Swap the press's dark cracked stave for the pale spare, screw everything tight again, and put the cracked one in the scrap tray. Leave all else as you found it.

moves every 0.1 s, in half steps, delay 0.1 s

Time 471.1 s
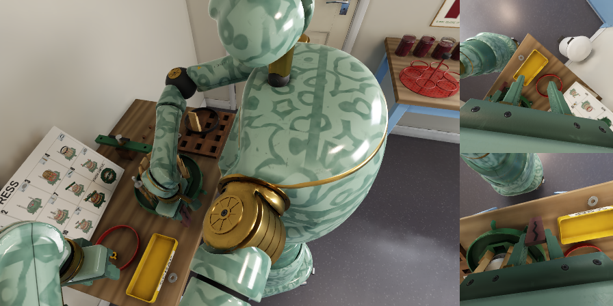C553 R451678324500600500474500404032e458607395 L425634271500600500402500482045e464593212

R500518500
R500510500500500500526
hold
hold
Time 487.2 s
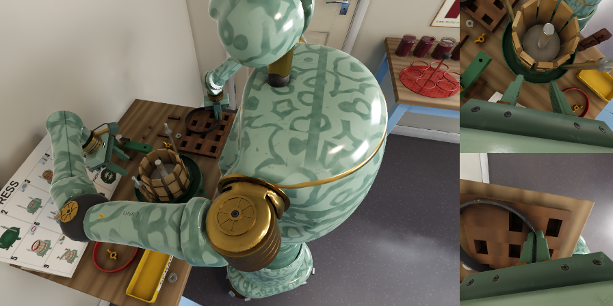C553 R473700452500600500599500511004e534610473 L403657357533594507519500402050e425605293

R500458498
R500454496
R500470500
hold
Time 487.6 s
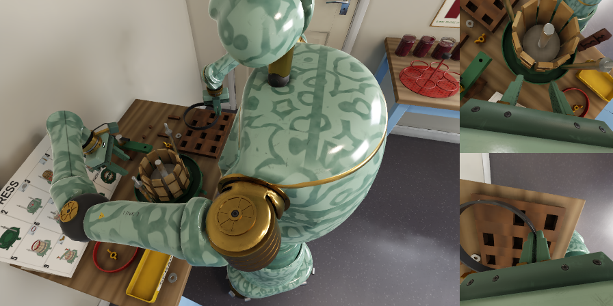C553 R473692452500600500599500511004e536606474 L403657357533594507519500402050e425605293

hold
R500498498
R500494496
R499482492
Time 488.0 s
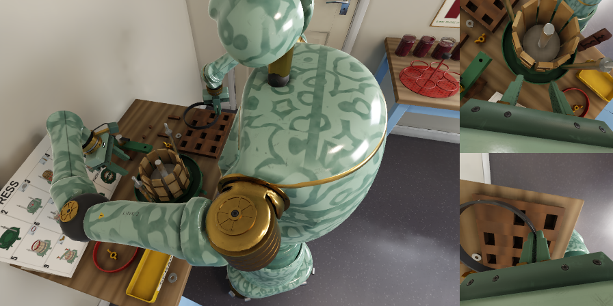C553 R473692452500600500599500511004e536606474 L403657357533594507519500402050e425605293

R497466486
R494440475
R492416465
R491402461
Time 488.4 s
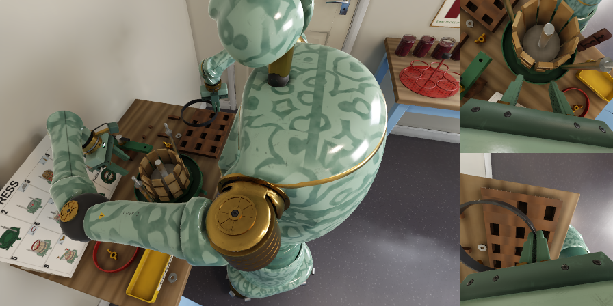C553 R472680447500600500599500511004e536603474 L403657357533594507519500402050e425605293

R489398457
R489398457
R489396457
R489396455
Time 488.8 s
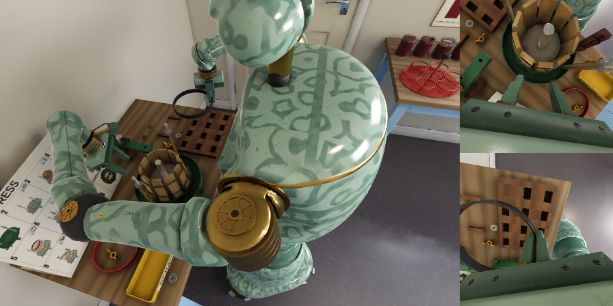C553 R469658438500600500599500511004e533599475 L403657357533594507519500402050e425605293

R489396455
R489398457
R487402453
R484418443
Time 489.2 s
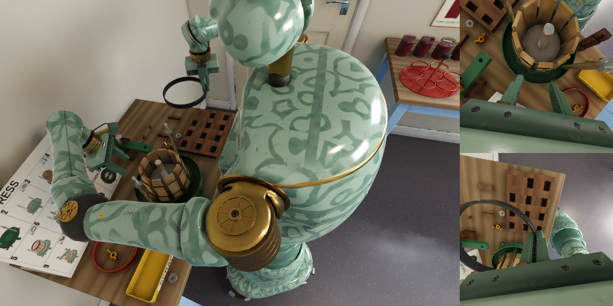C553 R467636429500600500599500511004e522594475 L403657357533594507519500402050e425605293

R481438428
R476464412
R471486402
R470496394
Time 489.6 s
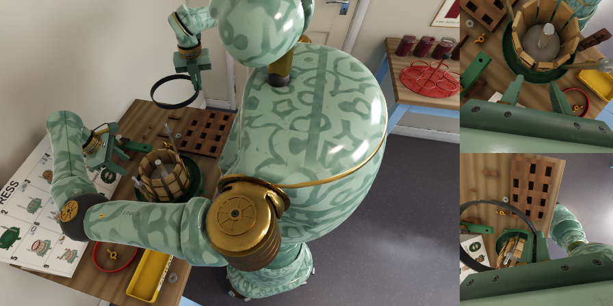C553 R462627411500600501599500511004e502588469 L403657357533594507519500402050e425605293

R472498392
R472498392
R472498392
R470498390
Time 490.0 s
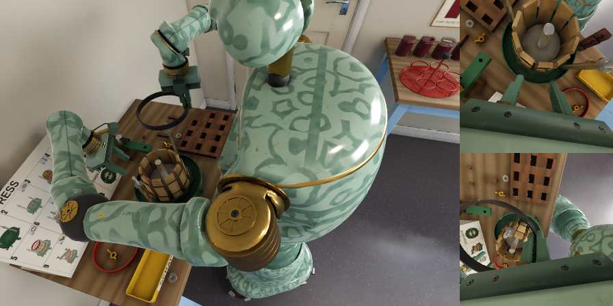C553 R456627387501600501599499511004e480584454 L403657357533594507519500402050e425605293

R470500394
R475514406
R479532424e455534435
R487562453e475560462
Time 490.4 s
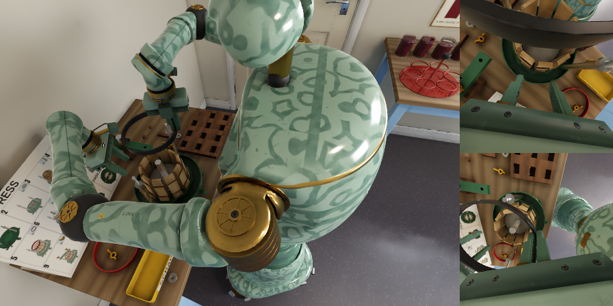C553 R450631367501600501599499511004e467585437 L403657357533594507519500402050e425605293

R492586475e491576483
R497598492e502584494
R500594498e510582501
R502574500e514566503
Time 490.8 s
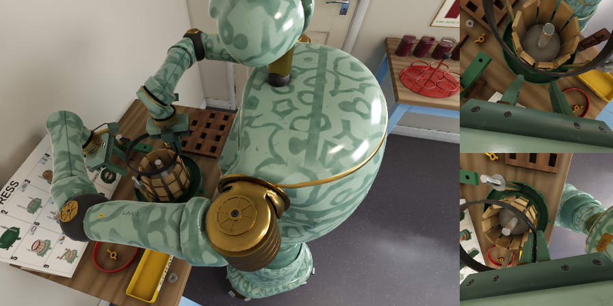C553 R449650364500600501599500511004e466602434 L403657357533594507519500402050e425605293

R502550502
R502524502
hold
hold
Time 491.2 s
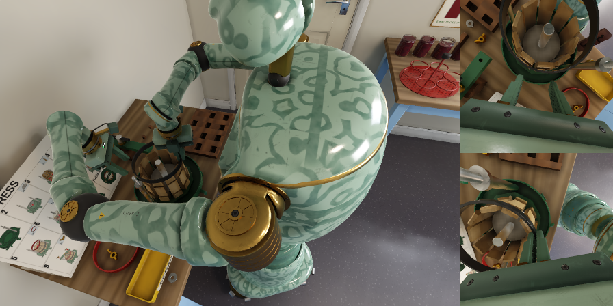C553 R449657364500600500599500511004e468608434 L403657357533594507519500402050e425605293

hold
R500498500
hold
R498498498
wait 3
R500498500 L518500501
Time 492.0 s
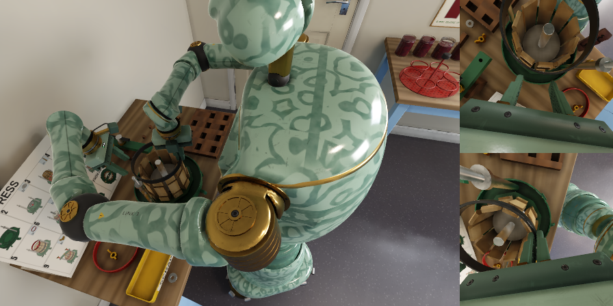C553 R449657364500600500599500511004e467607434 L403657357533594507519500402050e425605293

R496498500 L532502502
R488498499498500500500 L528502502
R480498499 L518500503
R476498500
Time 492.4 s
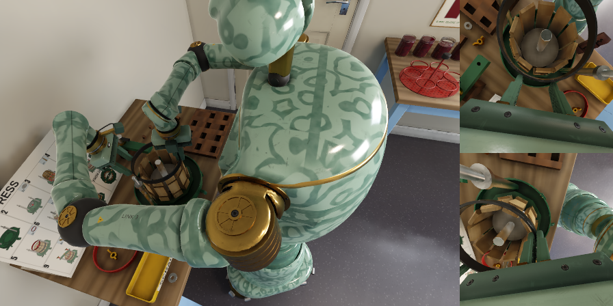C553 R448657364502600499599498512004e467608434 L406657357532595506520500402051e425605291

R476498500502502506512
R478496500
R484498499500500506511 L514500505
R484500501 L514502505
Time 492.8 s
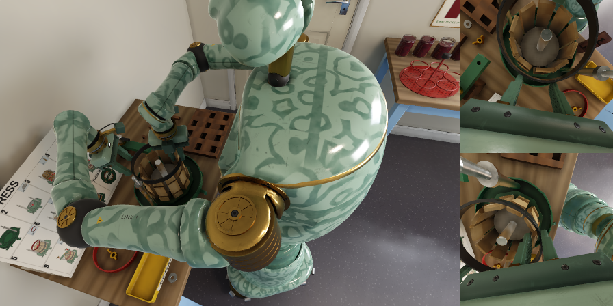C553 R446657363502600500599498511031e467608433 L407657358531595506519500402051e425605291

R490504501 L508504503
R492510501 L510512503
R494518500 L512520505
R494524500 L512524505500502496500
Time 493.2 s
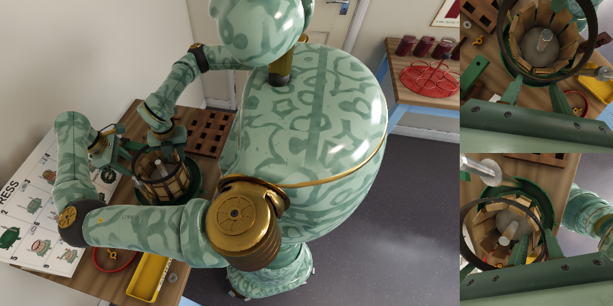C553 R445659363502600499599499512032e468610433 L407659357532595506520500402051e425607291

R492524501 L510524505
R492520501 L510522503
R494514502 L512518503
R494508500
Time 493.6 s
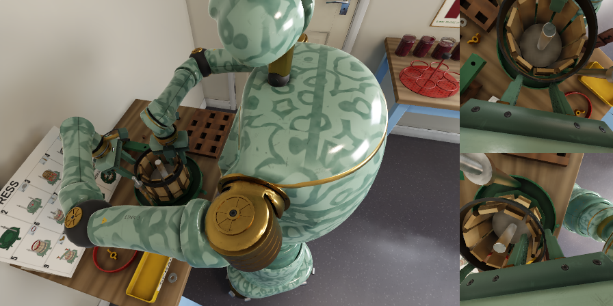C553 R445664363502600499599499512032e469613433 L407664357532595506519500402051e426610292

L510502505
R492498501
hold
hold
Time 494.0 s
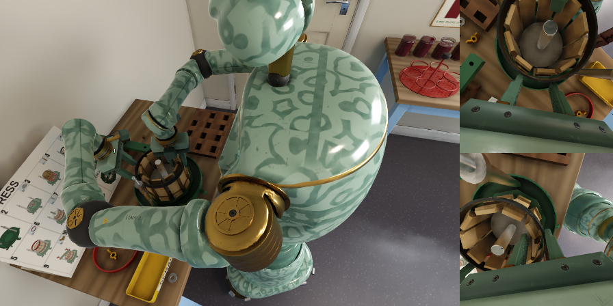C553 R445665363501600499599499512032e469614433 L407665358532595506519500402051e426610292

R492502501 L510504505
R492506503 L510508507
R492514503500500506500 L512516507
R490520501499500512500e512528503 L512522505
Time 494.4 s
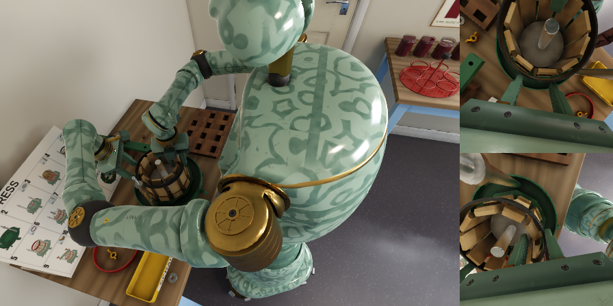C553 R445667364501600499599499512032e469615433 L407667358532595506519500402051e426611293

R488526499499502520500e518536503 L512530503
R486530499498502524507e522538506 L512538505
R484532501498500526500e526540506 L514542505
R488536499498500524505e528544504 L510546503
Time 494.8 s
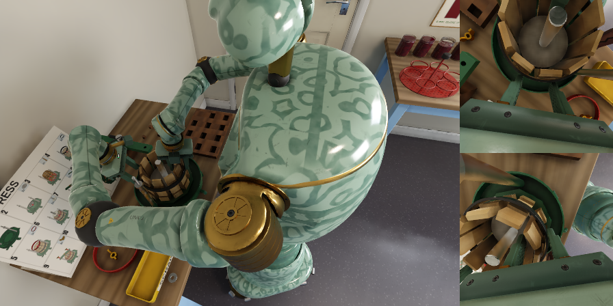C553 R444674363488599498599512511042e474623434 L407674358532595506519500402051e428615294

R488536501 L510542505
R492532501499500508500 L510534505
R492522501 L510524505
R492512499 L510516503
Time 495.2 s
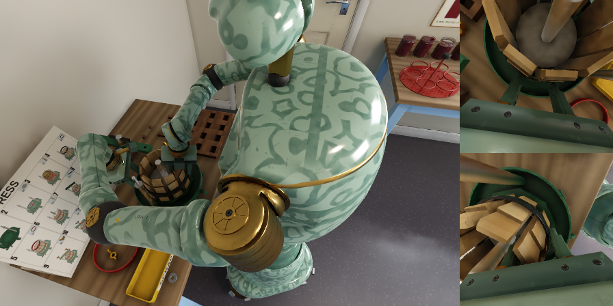C553 R444681364483598497598518511048e478629434 L407682358532594506519499402051e429618296

R492504499 L510508503
hold
hold
R498498500 L502504502
R504494500 L494500500
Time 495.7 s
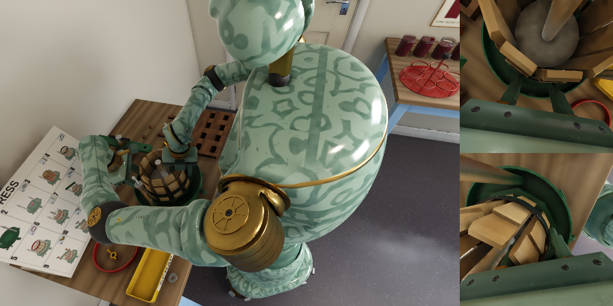C553 R444682364482598498598518511048e478629434 L407682358532594506519500402051e430619296

R506478500 L490482499
R506458500 L490458499
R502436500500500498500 L490434497
R500418500501500492500 L488416497
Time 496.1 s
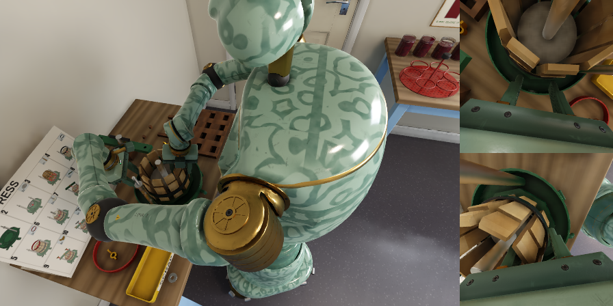C553 R444675364481598497597519511046e475624435 L405677358533594506519500402050e428614296

R500408498503500486500 L486404497
R500410500503502484504 L486408495500502500480
R496442504503512490500 L491448485500510500500
R489476507502524494500 L496492474500524502500
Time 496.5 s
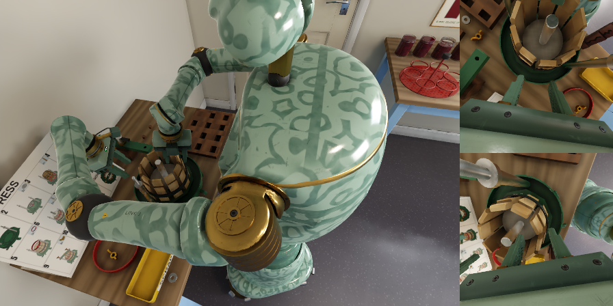C553 R444657364489599499599511510050e468608435 L402658357533594506517500402030e425605294

R479492513506542496500e487474489 L497518454500544506500
R469492516508560497500e483466483 L497526438499560508500
R467488516508570495500e481454481 L497532428501568510500
R467488518509574493500e483452481 L496532423503572510500
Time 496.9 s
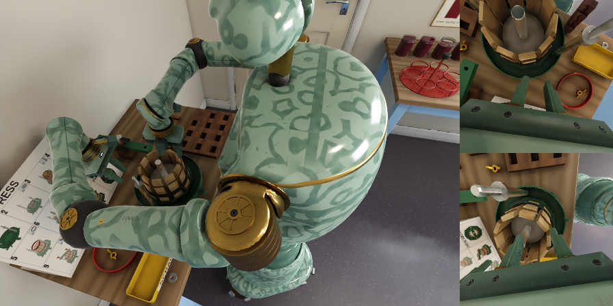C553 R439654367494600507596508474050e465600432 L401662346528596495481500402030e425609286

R464488519509574493500e485456481 L494532423503574508500
R464488519507574492500e487460481 L493532425505574508500
R467490518505576490500e489466481 L493534427507574509500
R467492516505576490500e491474481 L495534429507574509500
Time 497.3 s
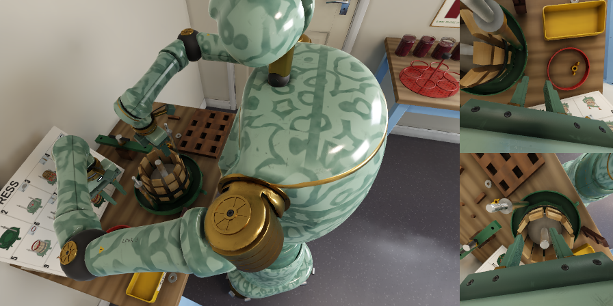C553 R431652371506599513568505427050e462592428 L399669329516598486432501427030e428617272

R467500514503574490500 L499536430508576507500
R469506514501574488500 L503536432510576505500
R467510512499574488500 L509538436510574503500e547546433
R467512510499574490500 L512540439510574503500
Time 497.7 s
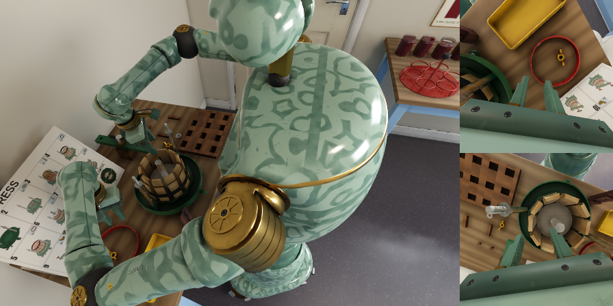C553 R424653374521597507517503402050e460589424 L399677314504599488403500475030e436627257

R467514510497574492500 L516542439510574501500
R465514511495574492500 L518542439510574499500
R465512511493570491500 L516540441510572499500
R467510508492564493500 L516538447508566497500
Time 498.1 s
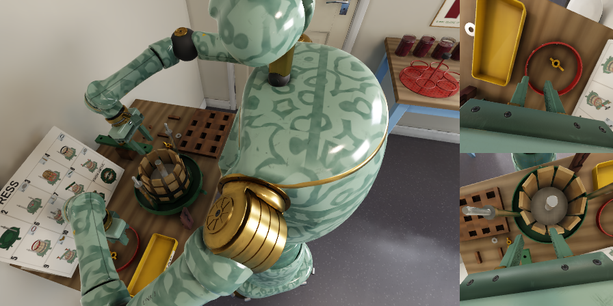C553 R416656376528595490462501408050e460591422 L402686301499600495405500530030e447632243

R475508506494550496500 L515528459506552496500
R484506505498532498500 L510518473504534498500
R492502501498516500500 L505508488502516500500
R498500500
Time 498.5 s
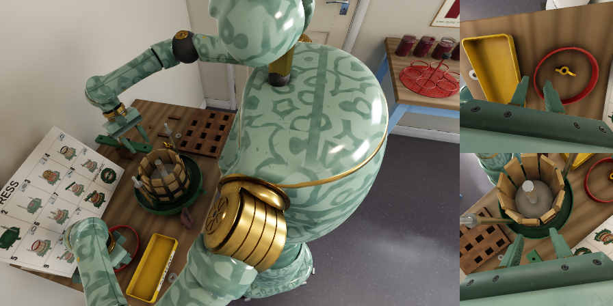C553 R411657377526594478434500425050e460593423 L405692293500600500420500560030e452632238

hold
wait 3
R502498498
hold
hold
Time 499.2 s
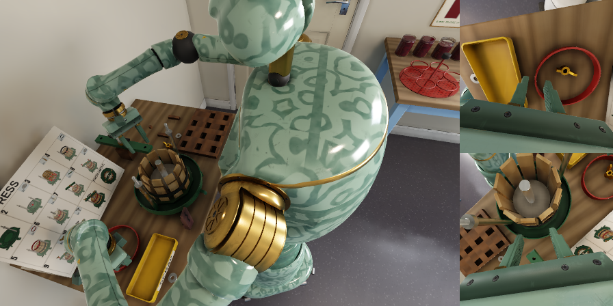C553 R411657377526594477434500425050e460593423 L405692293500600500420500560030e452632238

R502500500
hold
L500502498
L500516498500502500500
L502534498
L502548500
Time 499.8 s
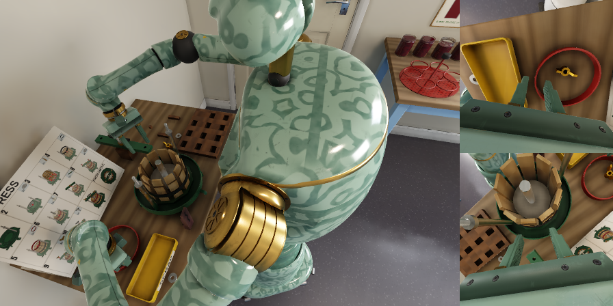C553 R411657377526594477434500425050e460593424 L405695293500600500420500561030e453634239

L500552500500500500500
L502538500
L500518498500500500470
L500508500
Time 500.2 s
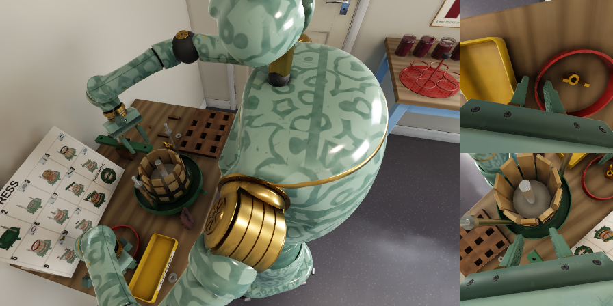C553 R411658377526594477434500425050e460593424 L405704293501600500421500561030e454637241

hold
hold
hold
hold
L502482500
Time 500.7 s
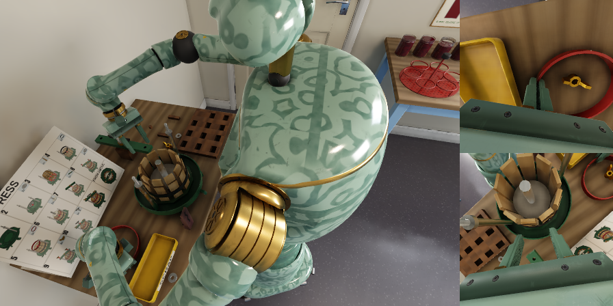C553 R411657377526594477434500425050e460593423 L405704292500600500421500561003e454637241

L502464500e499492490
L502454504
L507452509
L511432517
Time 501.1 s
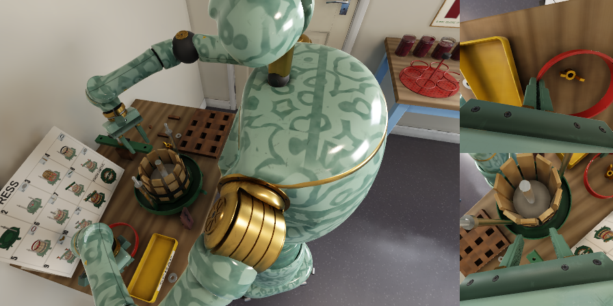C553 R411657377526594477434500425050e460593424 L406696293500600500420500561003e453635239

L516410523
L518396525
L520390528
L520390528
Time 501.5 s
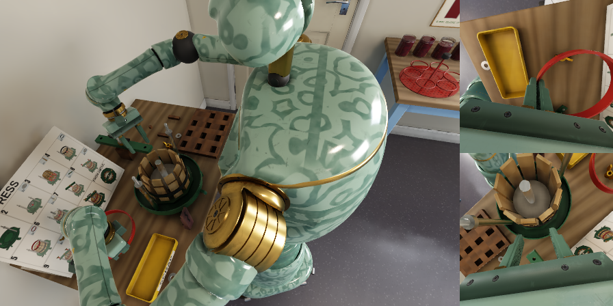C553 R411657377526594477434500425050e460593424 L409675299500600500421500561003e447626237

L520388530
L520388528
L520388528
L520390530
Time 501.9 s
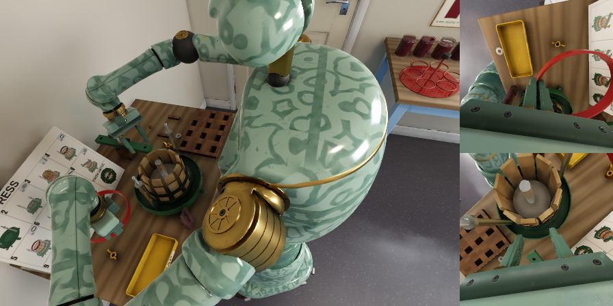C553 R411658377526594477434500425050e460593424 L413651305500600500420500561003e438612239

L523396536
L531418548e465444538
L542442561e466460552
L552468578500500500500
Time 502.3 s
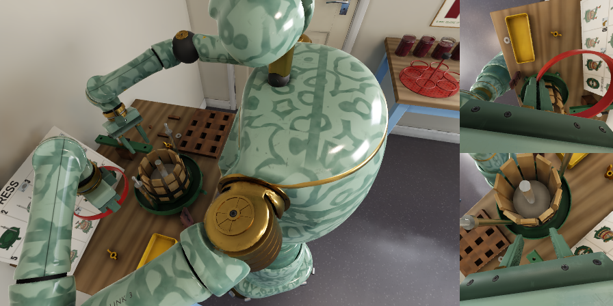C553 R411657377526594477434500425050e460593424 L420633315500600500421500561003e431599247

L560486589
L565496595
L565498595e475492600
L563504593
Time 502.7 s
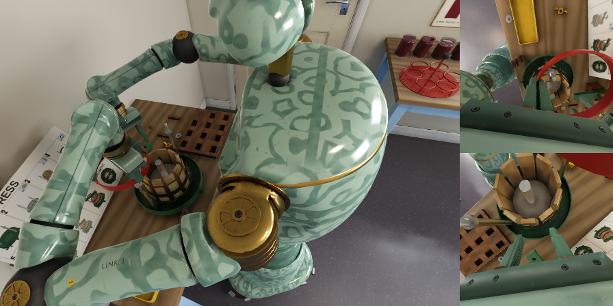C553 R411658377526594477434500425050e460593423 L433632335500600499420501561003e424595266

L558512584
L543536565
L529560542e507558547
L515582521
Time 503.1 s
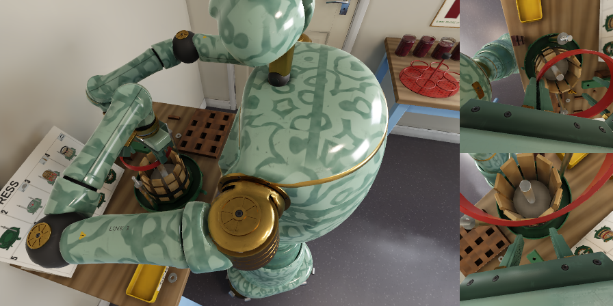C553 R411658377526594477434500425050e460593424 L443640350500600499421501561003e423600282

L504592506
L502576500
L502550498
L500524500
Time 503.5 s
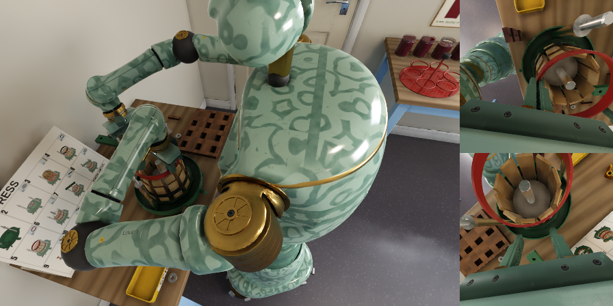C553 R411657377526594477434500425050e460593424 L443656351500600500421500561003e426614282

hold
hold
hold
R513500489 L500498502502498502500
R525502482502498500500 L496498506
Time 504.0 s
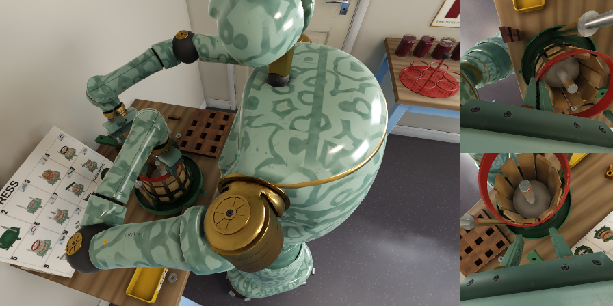C553 R411658377526594477434500425050e461593424 L443657351500600500420500560003e427615282

R523500484 L489498509
R513498489 L485498511e504508506
R511500485 L481498513502498504500
R513500483 L481498511502498504513
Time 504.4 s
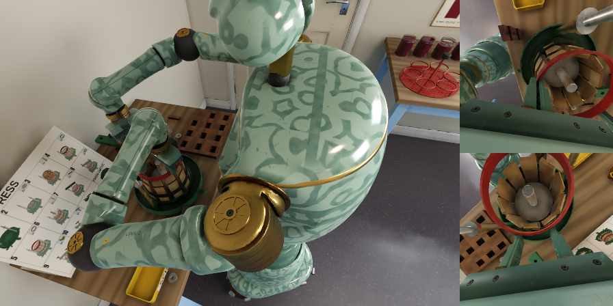C553 R413658376524595480434501425051e461592425 L443657352501600499420501560003e427616283

R513500483 L481498509
R507500490 L487498507504498504507
R509502489 L489500507
R507504492 L494504504502500504500
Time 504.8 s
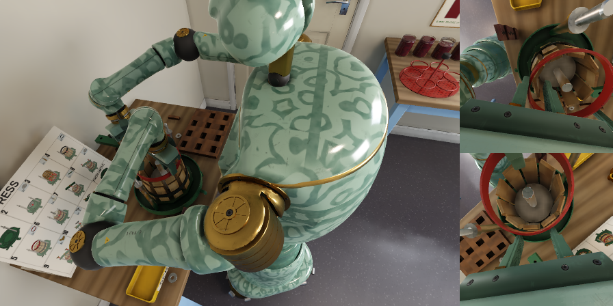C553 R414658375525595479435500424051e461592425 L441657353501600500420501560028e427616283

R507510492 L494510504
R507518490 L494516504
R507526490 L494522504
R507530490 L494528504
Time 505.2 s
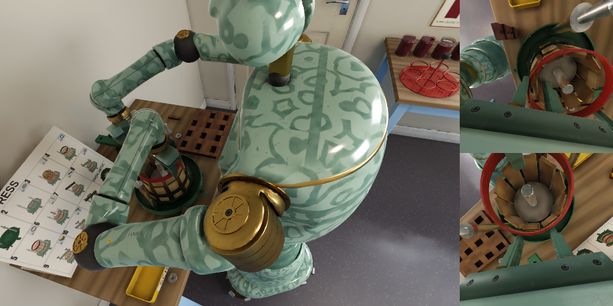C553 R414661375525595479435500424051e461595425 L441660353500600500420500560028e428619283

R509530491 L494528504
R509528491 L496526502
R509522491 L496518502
R507514490 L494512504
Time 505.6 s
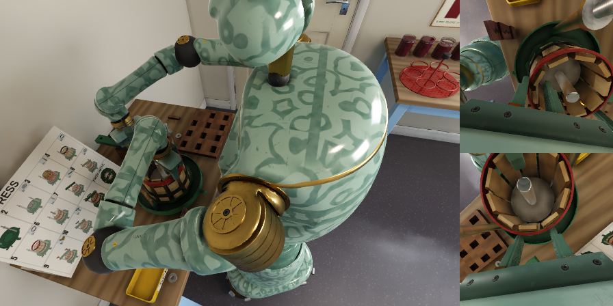C553 R414667375525595479435500424051e461598424 L441666353501600500420501560028e430624282

hold
L494500504
hold
R507502490
hold
R500502496 L498500498
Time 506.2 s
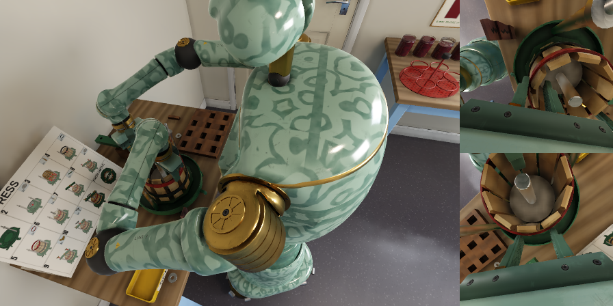C553 R414668375525595479435500424051e461599423 L441667353500600500420500560028e431624282

R494498502 L504498494500500502500
R492486503498502498500 L504486494
R494470506 L504470496e490482501
R493450508 L502452498e486468505
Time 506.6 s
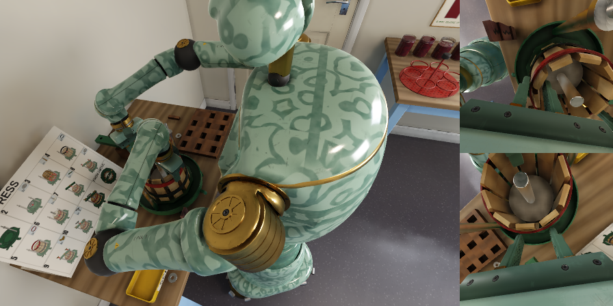C553 R412666376526594478434501425050e460597423 L441665352500600500420500560026e429622282

R491444511500500502510 L502444496500498500519
R483468517506494506500 L503464482500488500500
R474500524511488513500 L505492462500474500500
R457520541520482528500 L507508432500456498500
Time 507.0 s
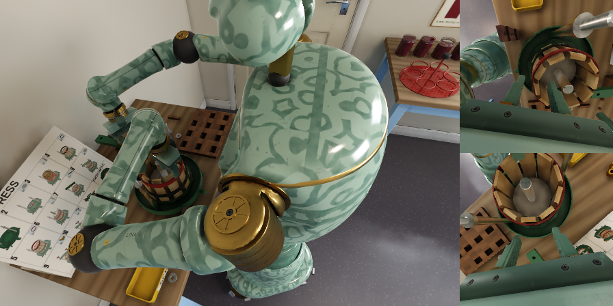C553 R409658379523595481436500423060e460593423 L442657350499600500416499555045e427615278

R440530558527474540500 L509512408500438498500e509494406
R429532565529468548500 L512518395498426500500e518496391
R425532567528468552500 L510528390498422500500e530496386
R425532567526468552500 L506542396498420498500e544506385
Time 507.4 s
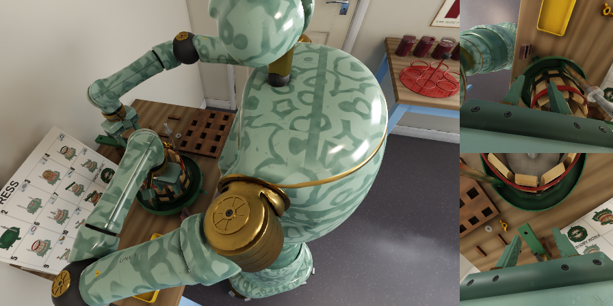C553 R396665391495600501453499412060e461595426 L443660329499600500400499510045e431614256

R429528561522470550500 L501554402500420498500e558514390
R447520544515476539500 L497564406500422498500e568514397
R468512528508484527500 L495568407498422500500e571506405
R483504515505492516500 L493570407498422500500
